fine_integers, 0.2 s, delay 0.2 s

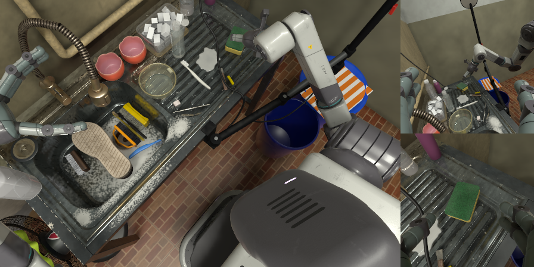R 509 -502 831, 49 -44 -75, -75 -66 -10, 88, tips 0 -53 145, 12 52 147, -12 52 147. L 598 41 1111, -29 -96 -7, -91 29 -31, 126, tips 0 75 145, 12 -74 147, -12 -74 147. Camera 265 43 1550, 19 -25 -95, -75 -67 3
50873,-50242,83090,24965,-11808,9940,8797,0,-5295,14534,1151,5212,14689,-1152,5211,14689,59817,4131,111054,8320,-15828,11899,12610,0,7516,14543,1152,-7410,14652,-1151,-7410,14652

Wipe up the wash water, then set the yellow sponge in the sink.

54642,-50076,81314,23278,-14288,7118,8808,0,-5266,14553,1152,5244,14687,-1152,5244,14687,59830,4143,110993,8308,-15824,11905,12610,0,7516,14543,1151,-7411,14652,-1151,-7411,14652
